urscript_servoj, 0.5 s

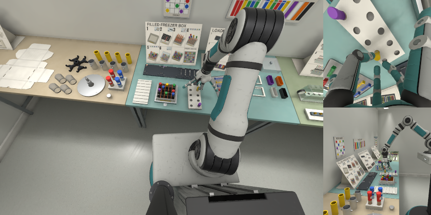R joints 13 40 106 1 34 -4, 563 -115 77, 0 0 -100, 99 -16 0, 27, tips 0 -22 147, 113 -37 129, 13 17 147, -13 17 147, -112 -37 129. Torso joints 779. Base. Camera 6 182 855, 45 -2 -89, -5 -100 0
servoj([0.2287, 0.6933, 1.8557, 0.0091, 0.5897, -0.0729])
rq_move(211)
set_thumb([0.000, -0.022, 0.147])
set_index([0.113, -0.037, 0.129])
set_middle([0.013, 0.017, 0.147])
set_ring([-0.013, 0.017, 0.147])
set_little([-0.112, -0.037, 0.129])
set_torso([0.779])
set_base([0.000, 0.000, 0.0000])

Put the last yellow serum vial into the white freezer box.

servoj([0.2254, 0.7003, 1.8563, 0.0052, 0.5803, -0.0572])
set_index([0.112, -0.037, 0.129])
set_ring([-0.012, 0.017, 0.147])
set_little([-0.112, -0.036, 0.130])
set_base([0.000, 0.000, -0.0001])
